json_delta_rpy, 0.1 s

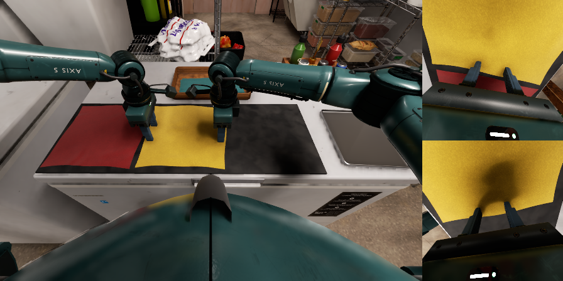R 475 -31 858, 0 0 -100, 100 -3 0, 50. L 480 187 858, 0 0 -100, -100 2 0, 50. Base. Head 0 52. Camera 103 0 1287, 62 0 -79, 0 -100 0

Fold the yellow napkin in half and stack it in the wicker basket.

{"right": {"grip": 0.37}, "left": {"grip": 0.37}}
